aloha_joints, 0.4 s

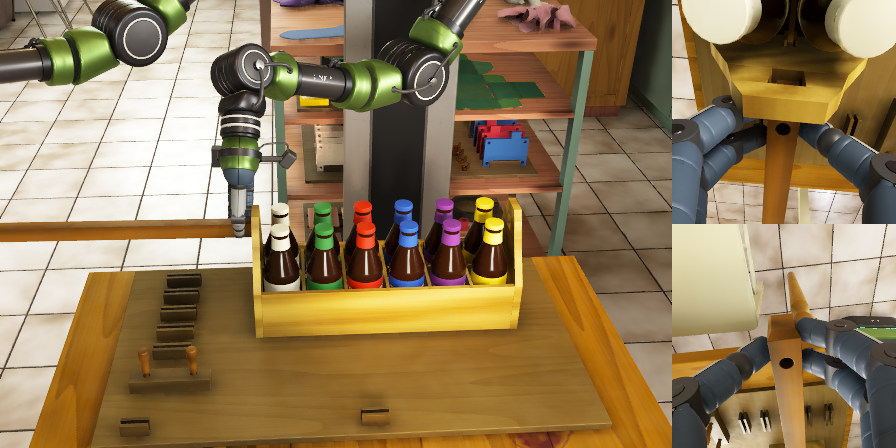R joints 47 54 43 35 -79 126, 598 -677 939, -5 12 -99, -99 -14 3, 14, tips 0 -15 144, 12 16 146, -12 16 146. L joints -49 39 70 -30 -84 -125, 538 -243 937, -3 -7 -100, 99 13 -4, 15, tips 0 16 145, 12 -16 147, -12 -16 147. Torso joints 616. Base. Camera 1645 1 1599, -86 -7 -51, -8 100 0
[-0.862, 0.676, 1.223, -0.516, -1.466, -2.181, 0.12, 0.000, 0.016, 0.145, 0.012, -0.016, 0.147, -0.012, -0.016, 0.147, 0.821, 0.937, 0.743, 0.607, -1.378, 2.198, 0.11, 0.000, -0.015, 0.144, 0.012, 0.016, 0.146, -0.012, 0.016, 0.146, 0.616, 0.000, 0.000, 0.000]

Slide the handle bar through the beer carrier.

[-0.860, 0.677, 1.222, -0.507, -1.458, -2.182, 0.01, 0.000, 0.010, 0.143, 0.012, -0.012, 0.145, -0.012, -0.010, 0.145, 0.804, 0.866, 0.875, 0.599, -1.428, 2.252, 0.00, 0.000, 0.003, 0.136, 0.012, -0.002, 0.139, -0.012, -0.003, 0.139, 0.616, 0.000, 0.000, 0.000]
